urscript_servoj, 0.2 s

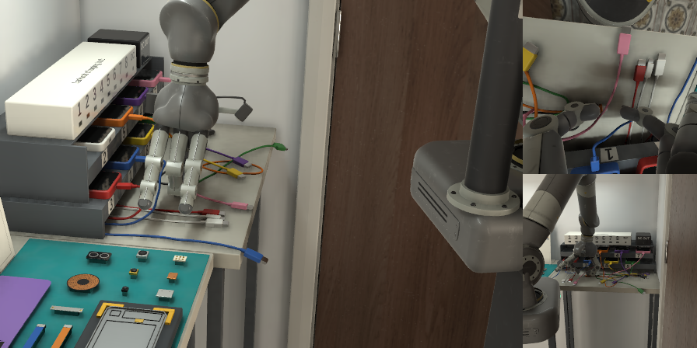R joints -41 37 29 102 -25 52 -105, 268 512 868, -14 8 -99, -95 27 16, 30, tips 0 -28 158, 30 125 157, 0 26 160, -30 124 158. Torso joints 708. Base. Camera -944 607 1415, 90 -17 -39, -17 -99 4
servoj([-0.7154, 0.6436, 0.5046, 1.7835, -0.4296, 0.9051, -1.8390])
rq_move(204)
set_thumb([0.000, -0.028, 0.158])
set_index([0.030, 0.125, 0.157])
set_middle([0.000, 0.026, 0.160])
set_ring([-0.030, 0.124, 0.158])
set_torso([0.708])
set_base([0.000, 0.000, 0.0000])

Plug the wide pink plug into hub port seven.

servoj([-0.7022, 0.6309, 0.5088, 1.8080, -0.4234, 0.8927, -1.8416])
rq_move(186)
set_thumb([0.000, -0.034, 0.158])
set_middle([0.000, 0.032, 0.160])
set_ring([-0.030, 0.125, 0.157])
set_base([0.000, 0.000, -0.0001])
